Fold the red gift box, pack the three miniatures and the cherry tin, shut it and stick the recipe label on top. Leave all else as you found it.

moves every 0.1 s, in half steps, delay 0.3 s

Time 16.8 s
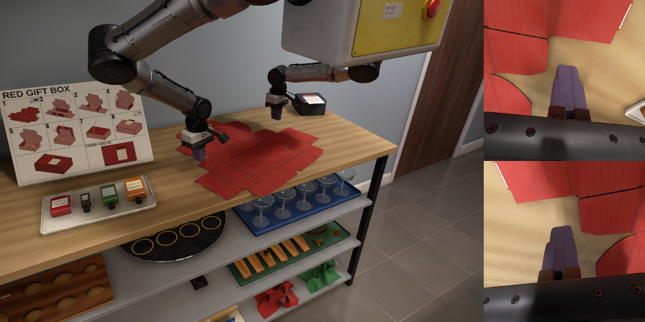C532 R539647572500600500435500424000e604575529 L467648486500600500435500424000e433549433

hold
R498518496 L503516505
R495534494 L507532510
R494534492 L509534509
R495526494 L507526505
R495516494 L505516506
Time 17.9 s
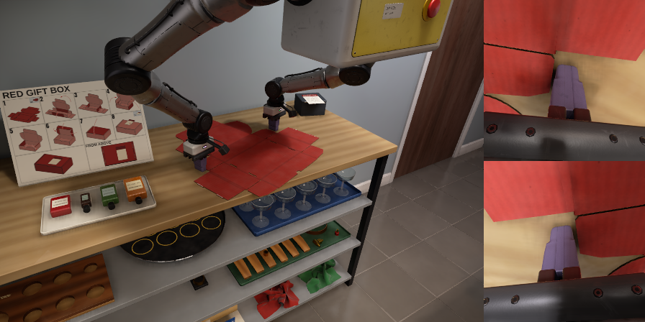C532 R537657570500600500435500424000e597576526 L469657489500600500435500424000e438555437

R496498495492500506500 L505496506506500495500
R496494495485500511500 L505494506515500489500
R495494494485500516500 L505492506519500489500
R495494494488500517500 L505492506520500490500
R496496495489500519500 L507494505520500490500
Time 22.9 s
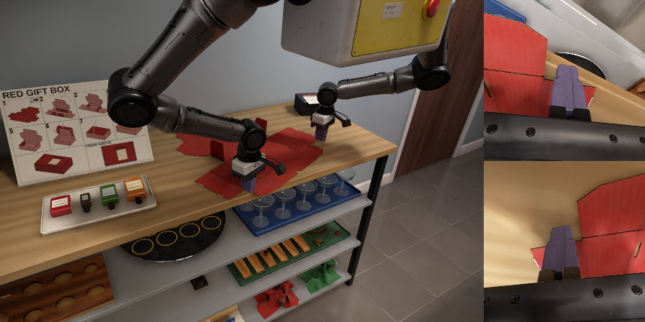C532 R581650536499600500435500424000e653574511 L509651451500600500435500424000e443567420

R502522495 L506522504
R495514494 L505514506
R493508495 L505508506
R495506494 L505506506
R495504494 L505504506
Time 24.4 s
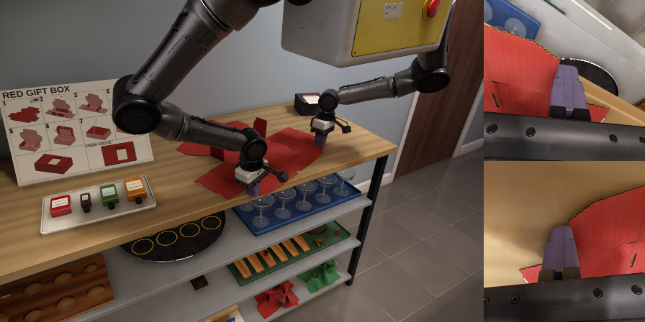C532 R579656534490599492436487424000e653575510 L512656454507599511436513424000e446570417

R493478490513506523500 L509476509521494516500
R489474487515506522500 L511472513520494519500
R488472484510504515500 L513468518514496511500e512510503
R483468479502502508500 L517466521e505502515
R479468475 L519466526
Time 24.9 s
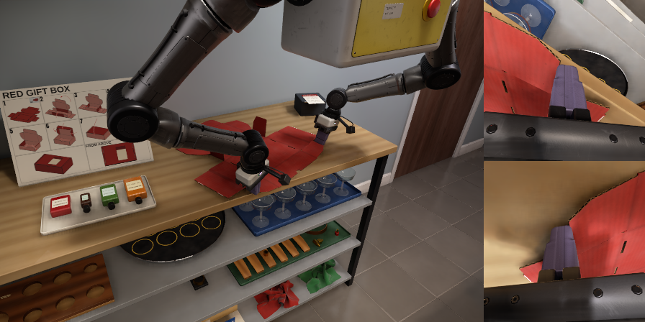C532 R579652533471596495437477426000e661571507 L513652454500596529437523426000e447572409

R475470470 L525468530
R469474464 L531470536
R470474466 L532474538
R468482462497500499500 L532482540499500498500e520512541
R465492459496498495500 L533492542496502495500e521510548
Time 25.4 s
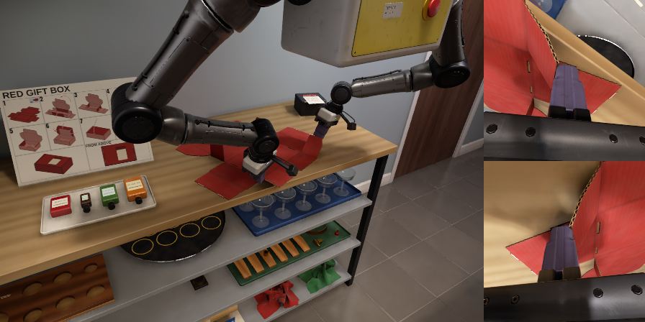C532 R574643528467594498437476426000e663571505 L517643459497594533437524426000e448573413

R462502458494496492500 L534502544494502492500e522508545
R465512459490496489500 L533512542490502489500
R468524462489496487500 L532524538489504487500
R471534467489496487500 L530532534489506487500
R475540472489496487500 L524540526489504487500
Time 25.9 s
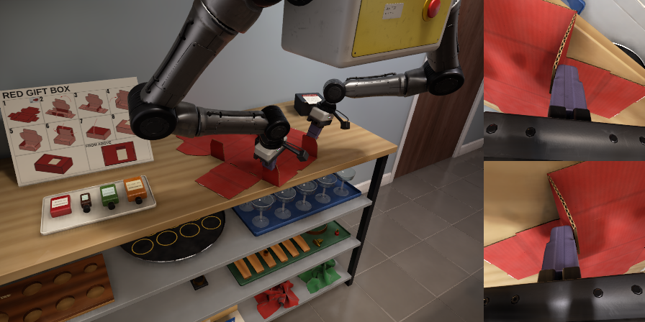C532 R565640517471595494438476425000e655578503 L526640470502595530438524426000e454576425

R483542479489496487500 L516542519491504486500e516504524
R490540489491498491500 L509540509493502490500
R496536497 L503534505496502495500
R500524500499500498500 L503524501
R502512499 L500512500
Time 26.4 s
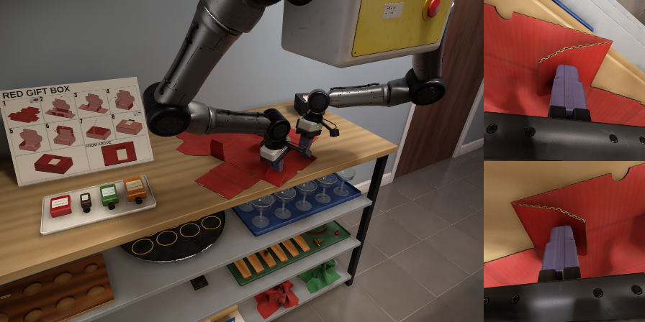C532 R559650509483597483438476426000e643584501 L533650478514597520437524426000e459578432

R500506500 L499506498
hold
hold
L500500500
R504498503 L499496503498500501540
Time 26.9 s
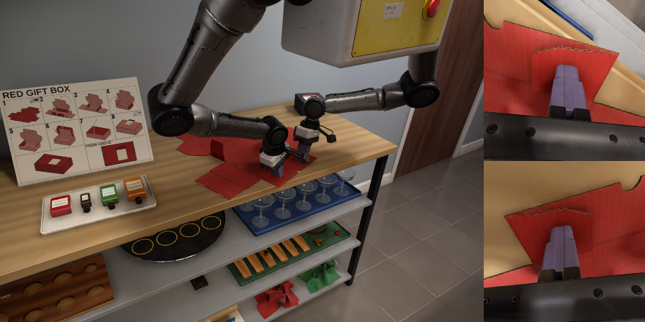C532 R559655509484597482437476426000e642585501 L533655478515597519437524426000e461579432

R516488519503500496500 L500474522494500505540
R531476536508500494500 L497452546489500510540
R541472545512500492500 L485456570485500511540e505472571
R548476535511498490500 L469476579484500512540e507470574
R552480520509498491500 L458498578485500511540e512474563
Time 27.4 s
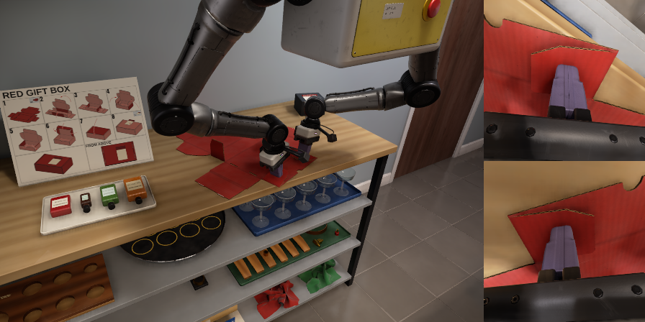C532 R561653511486598483437478426000e644583503 L533651481513598516437520425008e461577437

R554482510511500490500 L454514575487500511540e518480551
R554488492511500490500 L455530568491500509540e524488542
R548492475509500491500 L457540558493500508532e527496534
R535494466507500492500 L474536533e522502518
R517498465508500494500 L492524511e513504505
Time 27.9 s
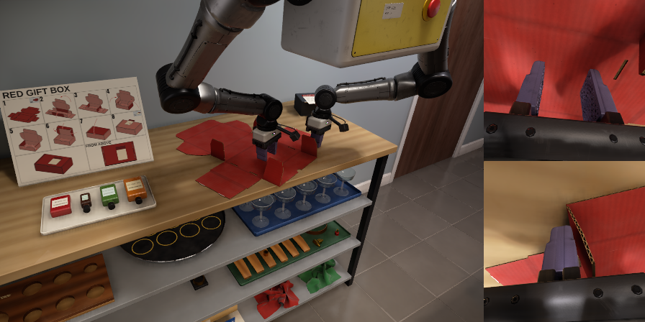C532 R574647518494600494436492423000e655577505 L523649502502600502436503424053e465571453

R495500467 L498516501
R481502474 L499514498
R483500488 L499512498
R494500496 L500514500
L499520498
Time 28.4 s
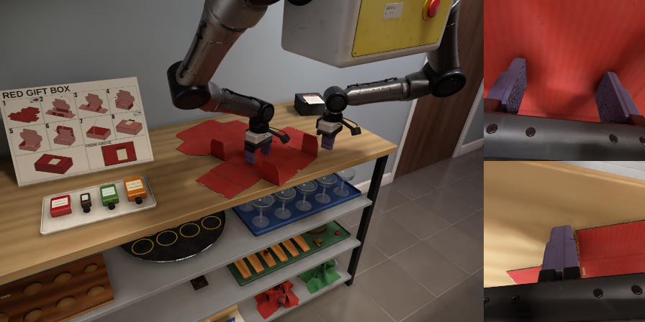C532 R579646509499600500436500423000e657577501 L518657508500600500436500424080e469571455

R501500502 L499524498
R496500506
R492498511
R486490513
R485480514
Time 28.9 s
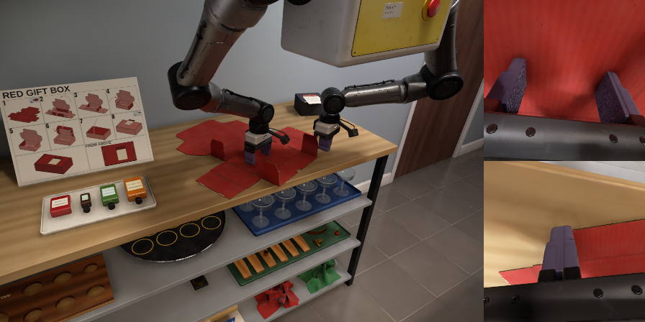C532 R577646508499600500436499423000e656578500 L518657508500600500436500424080e469572455

R480472518
R473470526
R465472533
R460476537500500500500 L499524498500500500500
R455486540495500494500 L500524496
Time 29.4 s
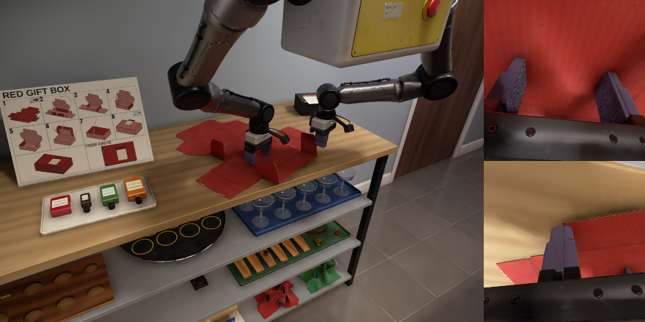C532 R573642512500600499436500423000e652579503 L518657508500600500436500423080e469572455

R455496540489500487500
R456506539488500484500
R465516533487500482500
R472522525488500484500
R476524520
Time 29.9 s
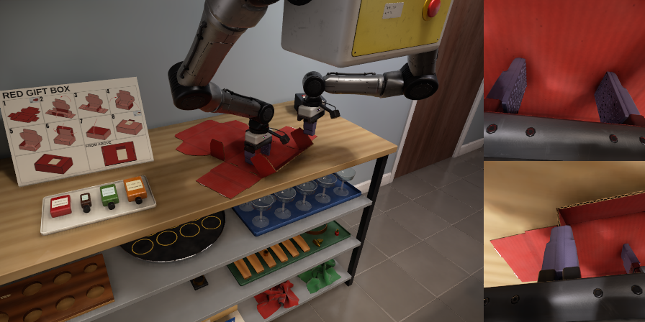C532 R562636521506600494436500423000e638582511 L518657508500600500436500423080e469572455

R471514527504500505500
R462502541515500517500
R452494556517500521500
R448498567512500516500
R444508573507500510500
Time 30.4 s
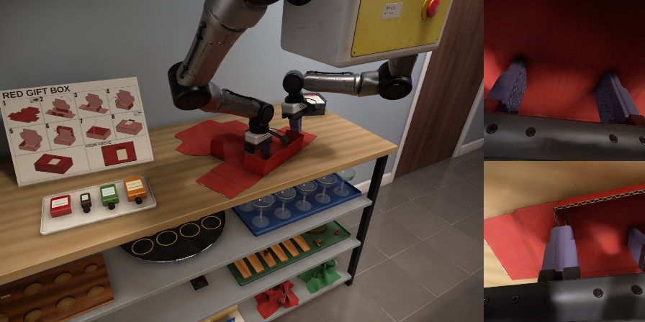C532 R552638530510599492436500424000e626583514 L518657508500600500436500423080e469572456

R443516576
R439518576
R434516571
R430516567502500499500
R427516561
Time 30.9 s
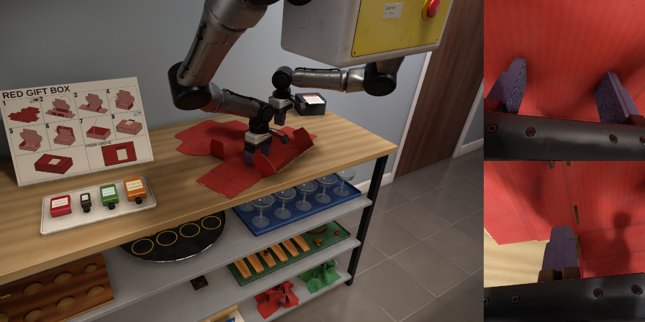C532 R537640549500600499436499424000e610581521 L518657508500600500436500423080e469572456

R429516552
R435516540
R452512510
R468508484
R491508477
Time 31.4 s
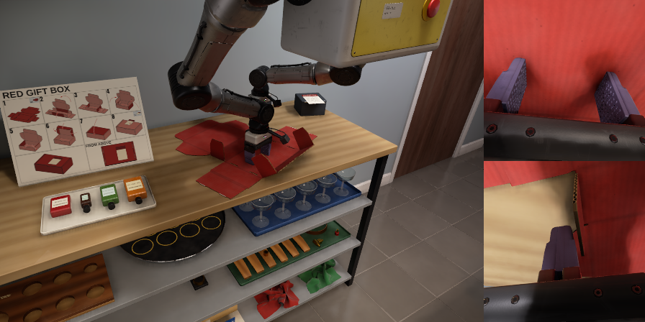C532 R517644566500600500436500423000e581572525 L518657508500600500436500423080e469572456

R507502481
R517494485
R523490482
R529484477500500500500
R535478472502500504500e567520501
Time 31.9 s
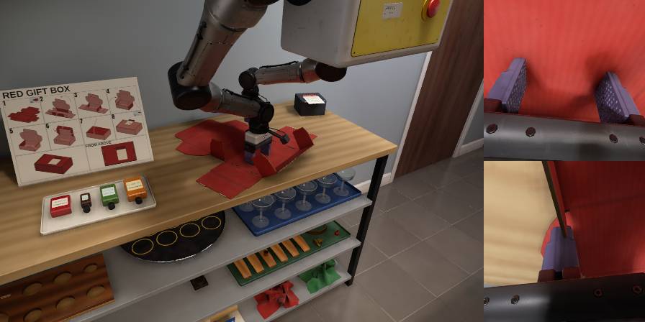C532 R512645564499600501436500423000e580573524 L518657508500600500436500423080e469572455

R543478469511500513500
R545480465519500522500
R550486461522500527500
R551494458522500527500
R551506458517500521500
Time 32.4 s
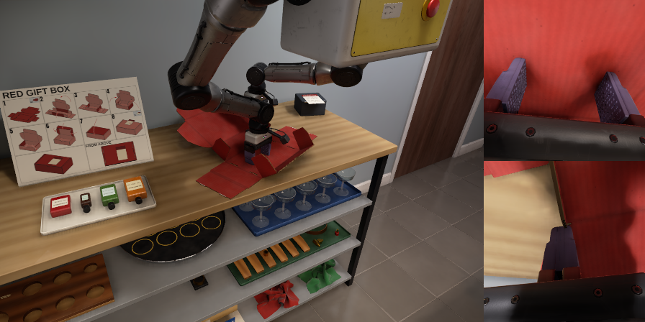C532 R518638558491599508436500424000e600579523 L518657508500600500436500423080e469572455

R546512462511498515500
R538516468
R532518474
R524518480
R520518486
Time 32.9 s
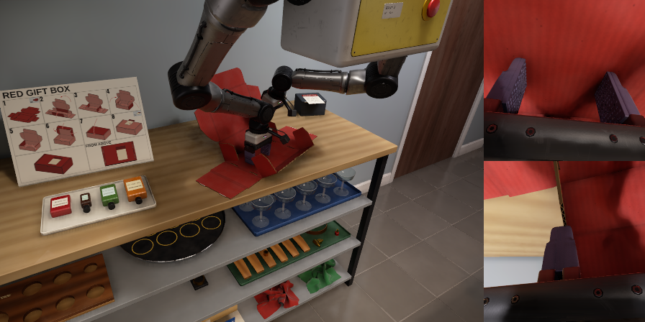C532 R528635550471593523436500423000e619583516 L518657508500600500436500423080e469572455

hold
hold
hold
L501482488500498500500
L501442479
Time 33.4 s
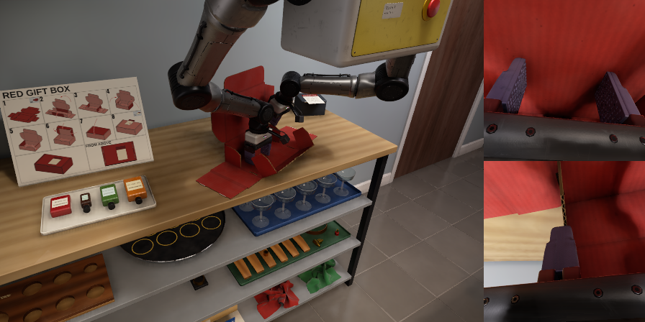C532 R533638546471593524436500423000e625584513 L518657508500600500436500423080e469572455

L496414473502498499500e446470488
L489416463500498500500e442468486
L484434448500498500500e444476471
R503506496 L481460433e451486457
L486494425e466498452
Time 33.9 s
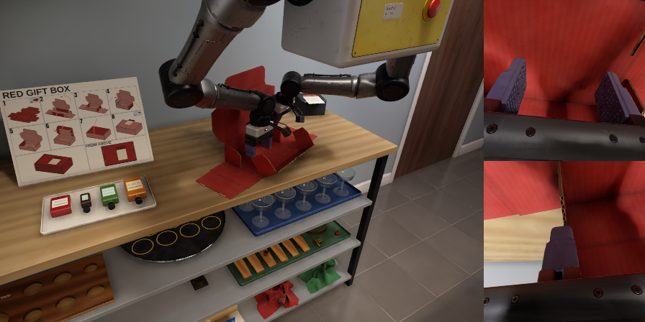C532 R533638546471593524436500423000e625584513 L518643504500600501437500422080e459567453

L497524424e482512453
L515548429
L526560439
L512552470
L492534502
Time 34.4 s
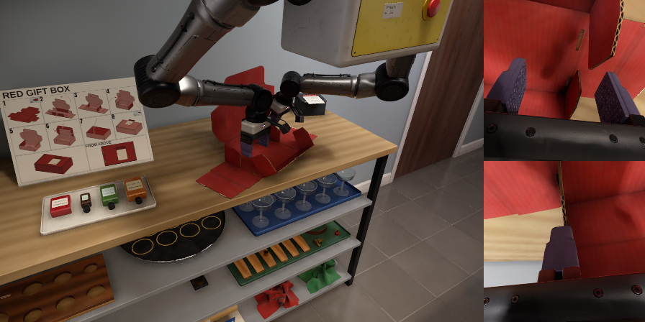C532 R533638546471593523436500423000e625584513 L515640486500600501437500422080e452568441

L473522522
L466522525
L468526522e496492511
L471526518
L478526515
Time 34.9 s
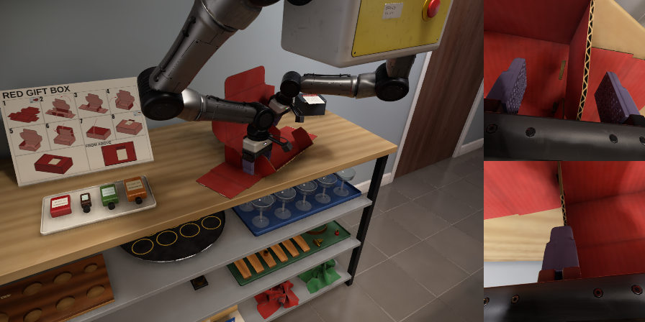C532 R533638546471593524436500423000e625584513 L514650483500600501437501422080e454570439

L481526511
L487526506
L492524502
L500520496
R505504496 L505520493
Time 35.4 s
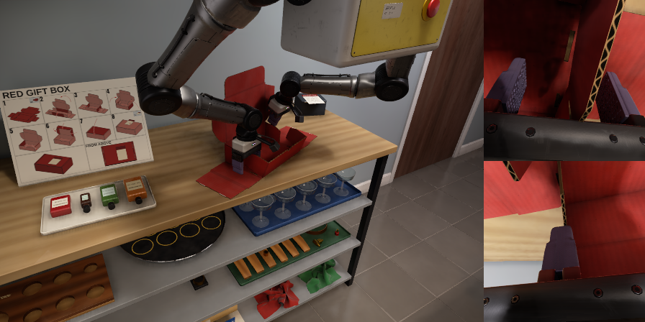C532 R533638546471593524436500423000e625584513 L507654489501600500438500422080e453569441

R506492495
R513480498
R537478509497500495500 L505516491
R562486519493500490500
R573500532488498484500
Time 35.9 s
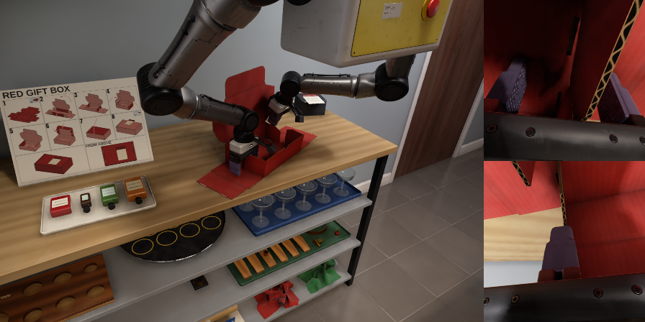C532 R533637545471593523436500423000e625584513 L506656490501600500437501422080e454569441

R568514540481498478500
R568526549480498476500
R572536552483498479500
R577544554484500481500
R572548554488500484500
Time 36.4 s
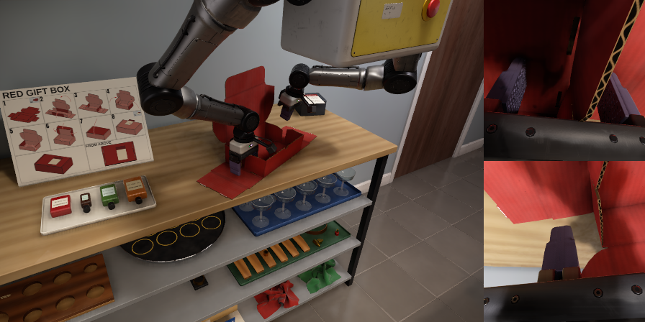C532 R549636554484598513437500422000e633578520 L505656490501600500437501422080e454569441

R563550548491500486500
R549552537494500492500
R531550523
R515544508499500498500
R504528498
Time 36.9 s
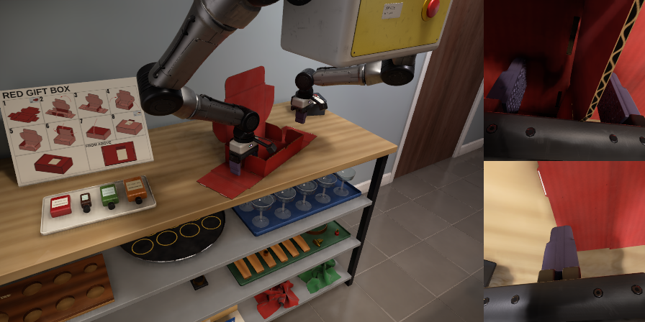C532 R567649569499600501437500422000e631575525 L505656490501600500437501422080e454569441

R499514494
R498506492
R497504490
R497502490
R497502490498500501500
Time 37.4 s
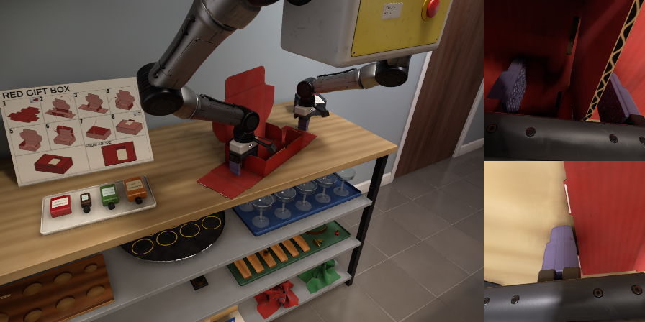C532 R569657571500600500437500422000e628576524 L505656490501600500437500422080e454569441

R497500490494500505500
R497498490487500511500
R497494490480500518500
R497492488477500526500
R497486488480502532500
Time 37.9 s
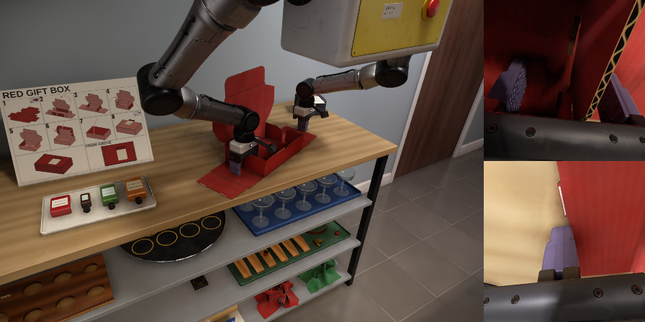C532 R569657570499600499437498422000e628577524 L506656490501600500437501422080e454569441

R493482486485504534500e530496492
R491476482490506534500
R487472477491508533500
R482466471495506522500
R476462465498502510500
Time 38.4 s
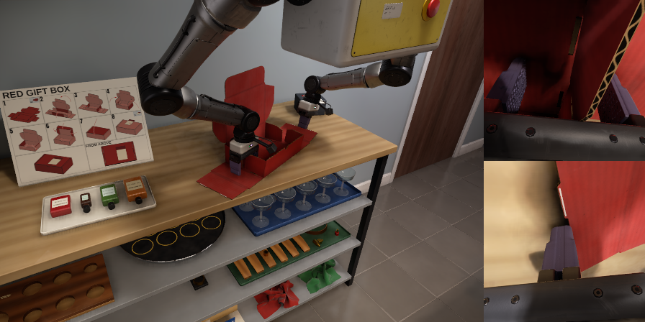C532 R568652569472595483441469426000e634575523 L506656490501600500437501422080e454569441

R471456458500500500500
R467454454501498493500
R463452451501496488500
R465456455498496487500
R479474470498498492500
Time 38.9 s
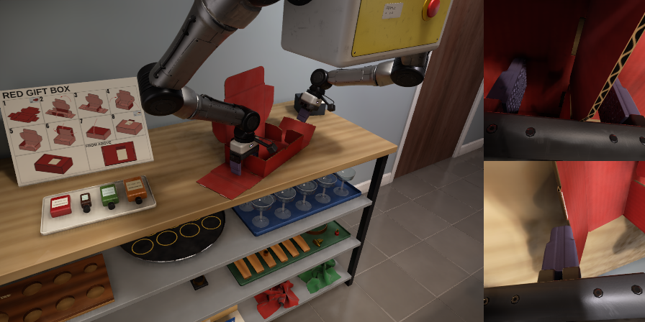C532 R564642563461590482442461428000e641575521 L506656490501600501437501422080e454569441

hold
hold
hold
hold
R503500496
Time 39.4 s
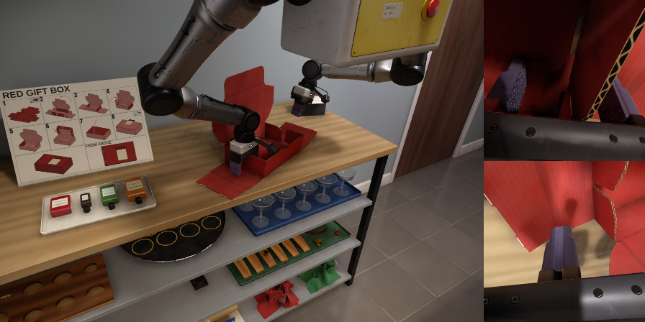C532 R557634555469593482441466427000e640574522 L506656490500600500437500422080e454570441

R515508513498498496500
R538522542495496494500
R549536561492494493500
R551548560491494491500
R540556545494496492500
R526560527495498494500
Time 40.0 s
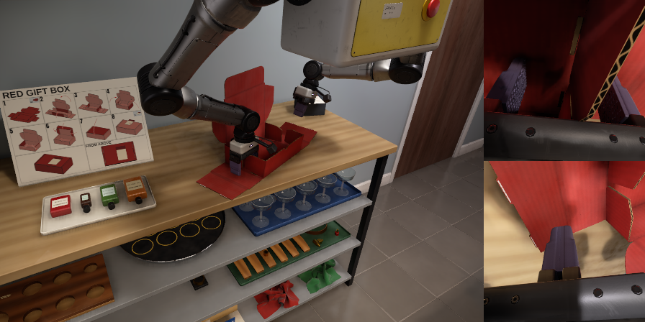C532 R562637561472594479442466426000e639573523 L506656490500600500437500422080e454570441

R514558511
R501552497497498499500
R494538487
R489518481498500501500
R491502482497502504500
